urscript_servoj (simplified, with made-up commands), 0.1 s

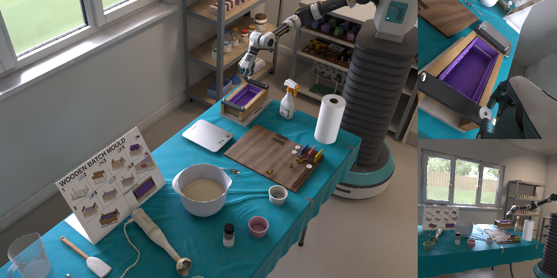R joints 5 58 67 67 -47 -14, 413 -645 106, -1 2 -100, 99 -16 -1, 8, tips 18 30 107, 18 63 108, 6 44 65, -10 43 57, -22 41 52. Torso joints 407. Base. Camera 2282 59 1434, -66 -34 -67, -45 89 0
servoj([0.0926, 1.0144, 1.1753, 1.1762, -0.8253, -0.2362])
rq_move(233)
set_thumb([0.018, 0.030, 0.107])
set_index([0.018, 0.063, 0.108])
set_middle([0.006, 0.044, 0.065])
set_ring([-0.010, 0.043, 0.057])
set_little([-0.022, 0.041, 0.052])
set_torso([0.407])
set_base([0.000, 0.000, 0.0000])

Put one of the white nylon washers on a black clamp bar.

servoj([0.1080, 0.9966, 1.1516, 1.1696, -0.8237, -0.2581])
rq_move(255)
set_thumb([0.018, 0.034, 0.105])
set_index([0.018, 0.059, 0.106])
set_middle([0.006, 0.045, 0.065])
set_little([-0.021, 0.041, 0.052])
set_base([0.000, 0.000, -0.0001])
